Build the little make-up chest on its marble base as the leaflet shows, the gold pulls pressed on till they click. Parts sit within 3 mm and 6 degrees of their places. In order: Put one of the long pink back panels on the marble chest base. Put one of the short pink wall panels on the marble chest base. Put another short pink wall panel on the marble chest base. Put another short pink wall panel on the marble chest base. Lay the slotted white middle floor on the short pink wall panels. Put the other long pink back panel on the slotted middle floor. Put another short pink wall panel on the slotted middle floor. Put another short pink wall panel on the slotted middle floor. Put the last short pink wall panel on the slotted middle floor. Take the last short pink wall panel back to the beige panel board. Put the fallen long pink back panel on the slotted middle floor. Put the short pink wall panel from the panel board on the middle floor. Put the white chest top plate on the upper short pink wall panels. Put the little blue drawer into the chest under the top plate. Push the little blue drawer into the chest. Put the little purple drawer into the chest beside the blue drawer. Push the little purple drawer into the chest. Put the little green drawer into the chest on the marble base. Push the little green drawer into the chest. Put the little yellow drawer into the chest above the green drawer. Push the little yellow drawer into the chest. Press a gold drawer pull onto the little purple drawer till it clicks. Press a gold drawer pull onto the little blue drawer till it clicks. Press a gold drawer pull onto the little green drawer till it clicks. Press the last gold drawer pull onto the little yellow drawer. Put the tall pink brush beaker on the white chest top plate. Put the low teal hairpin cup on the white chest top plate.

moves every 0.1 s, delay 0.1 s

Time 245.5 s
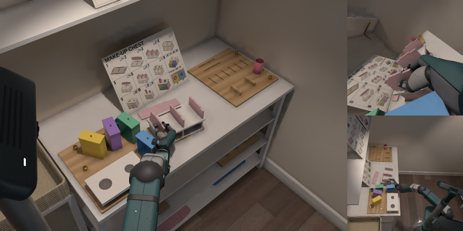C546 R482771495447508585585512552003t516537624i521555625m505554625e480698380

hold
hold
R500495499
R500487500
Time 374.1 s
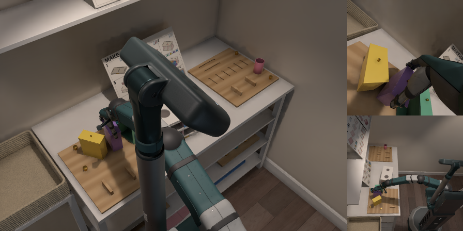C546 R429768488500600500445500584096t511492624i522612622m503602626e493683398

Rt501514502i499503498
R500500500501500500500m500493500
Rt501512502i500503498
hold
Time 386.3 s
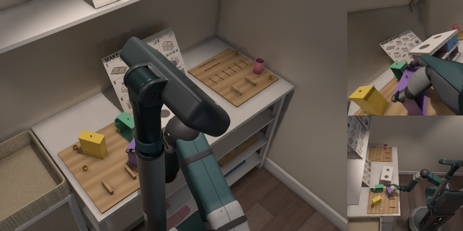C546 R458766467415537538540497592088t513502625i520601626m503609624e504667396

Rt515485497i504513495m501518494
Rt505486496i503512494m501512495
Rt495491497i501510495m500501501
Rt491495498i500505497m500496503
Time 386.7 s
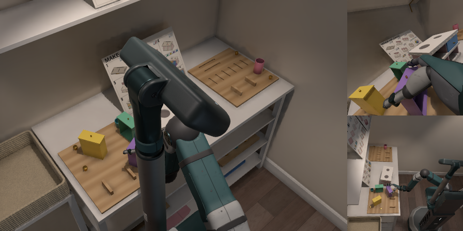C546 R458766467415537538540497592096t525484622i523615620m504628618e504667396

Rt493498499m500494504
hold
hold
R501497503
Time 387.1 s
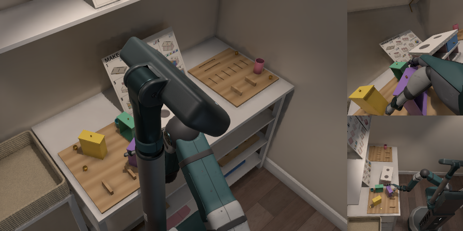C546 R458766467415537538540497592096t517480620i523619618m504622622e504667396

R503494507500501500500t499499500
R503486506
R502479503
R501476501
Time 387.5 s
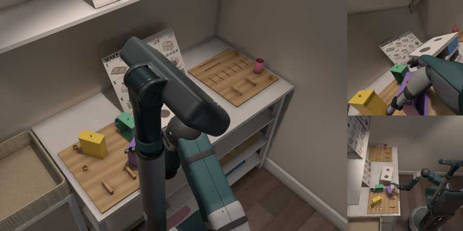C546 R459762469416537539541497591096t516480620i523619618m504622623e506665395

R501476501
R501482500
R500489500500500500500
hold
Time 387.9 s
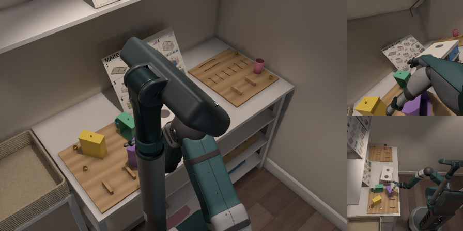C546 R459753469416537539541496591096t516480620i523619618m504622623e508657390

hold
hold
hold
R501498500497501500500t499520505i498469508m500472503
R501495500493501501500
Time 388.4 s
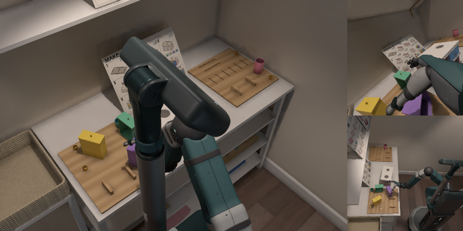C546 R459752469416537539541497591096t516480620i523619618m504622623e508657390

R502492500487503502500t500520503
R503490500480505502500t500512500i500494500m500489499
R504489500476507502500t500500501i500499500m501500500
R504489500474508502500t501510501i500490500m500496500
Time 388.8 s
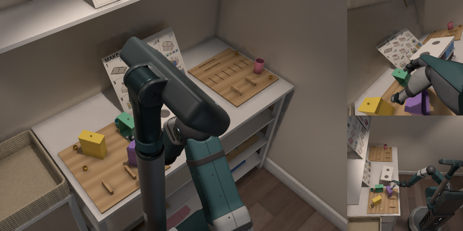C546 R460750470416542535545516588073t515503625i521589626m504593625e511650385

R504491500474509501500t500501500i500498500m500495500
R504493500474510500500t500503499m500495500
R505495501474512500500t500496499i500504500m500497500
R505496500474513499500t500500499
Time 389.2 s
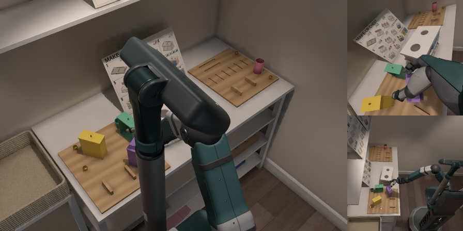C546 R461746469420552528555548568065t515506625i521585626m504588625e515643378

R504498500475513497500t500508500i500494500m500496500
R503500500475513496500t500501500i500501500m500499500
R503502500476514495500i500502500m500501500
R503504500476515494500m500502500
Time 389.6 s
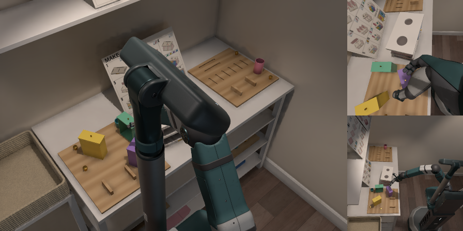C546 R463745469426564522568566533060t515510625i521584626m504586625e514644379

R503506500477515493500
R503508500478515492500
R502510500480515491500
R502511500482514491500
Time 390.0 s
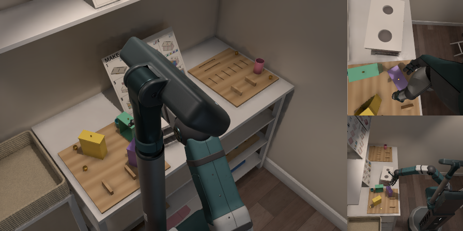C546 R465748469438577514577563492066t515506625i521587626m504587625e510653387

R501510500485511492500
R501508500489508493500
R501506500492506495500
R501504500495504497500
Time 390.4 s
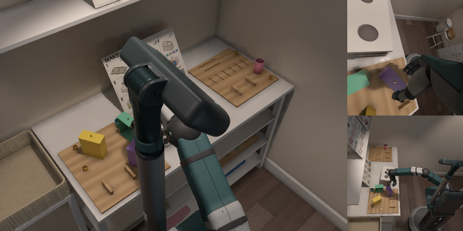C546 R466752468450587505580548465066t515506625i521587626m504587625e505667396

hold
hold
hold
R497507500500501500500
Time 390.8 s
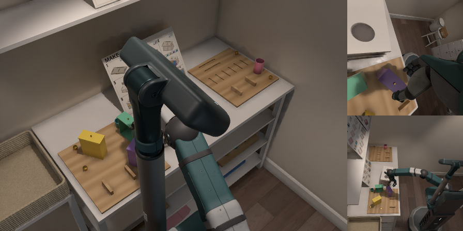C546 R466754468453588503580544460066t515506625i521587626m504587625e504671398

R493514500500502499500
R491520500501502499500
R490524500
R489525500
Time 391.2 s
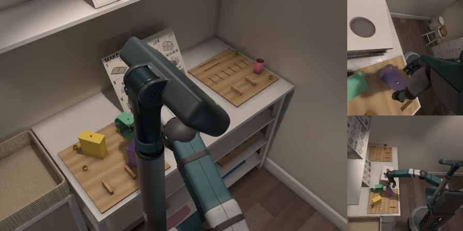C546 R464759469454589504580543458066t515506625i521587626m504587625e502674399

R488524500
R490519500
R493513500
R497506500
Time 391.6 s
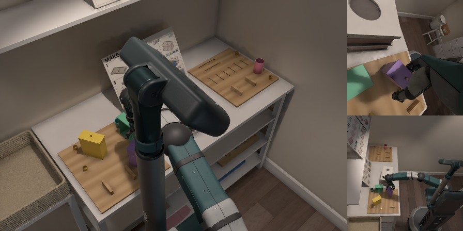C546 R459769469454589504580543458066t515506625i521587626m504587625e499682401

hold
hold
Rt500507500i500493500m500493500
R500500500t500523499i500486500m500488501
Rt499525500i502487501m499486500
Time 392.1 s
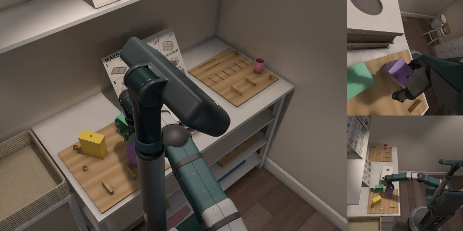C546 R458771469454589505580543459064t515507625i521586626m504586625e498683401

Rt502531494i501482497m500483495
Rt504530491i500483496m501483494
Rt505529488i499483495m501484493
Rt505528487i499484494m501485492
